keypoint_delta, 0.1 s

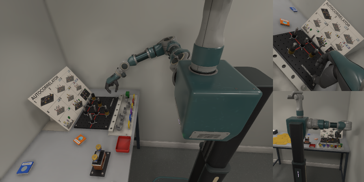R -205 580 846, -3 100 -1, -99 -3 -17, 26, tips 15 26 124, 23 67 125, 6 67 125, -10 40 65, -21 39 59. Base. Camera 698, -3 57 82, 100 5 0

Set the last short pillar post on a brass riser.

R527524510507499503499500502t500500500i500500500m500500500r500500501l500500500 B500500500
